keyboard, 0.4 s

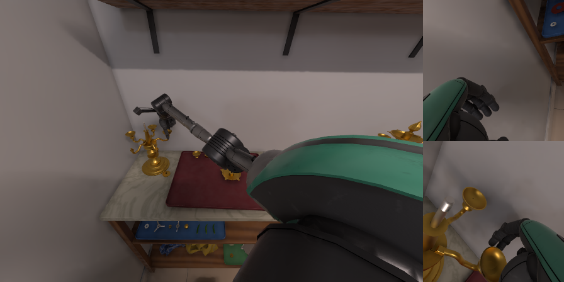R -231 400 645, 5 100 -1, -28 2 96, 60, tips 15 9 124, 24 84 125, 7 84 125, -10 40 66, -22 39 59. L -346 617 -73, -1 100 -5, 68 -3 -73, 39, tips 15 -20 124, 21 -74 125, 4 -74 126, -12 -75 122, -28 -76 109. Base. Head -46 34. Camera 603, 1 57 82, 100 -1 0

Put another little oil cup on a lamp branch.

R> d13 r50 s5 e1
